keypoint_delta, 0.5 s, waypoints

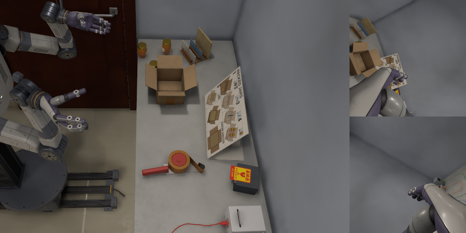R -226 850 626, 98 -16 14, 15 5 -99, 96, tips 15 -12 123, 21 106 124, 4 106 125, -13 107 122, -28 104 102. L -265 965 1137, 65 -18 -74, -74 -37 -56, 96, tips 15 12 123, 21 -106 124, 4 -106 125, -13 -107 122, -28 -104 102. Base. Camera 1550, 6 81 58, 100 -7 0

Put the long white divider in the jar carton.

R505501500500501500500501500 L505501500500501500499502500 B599500500
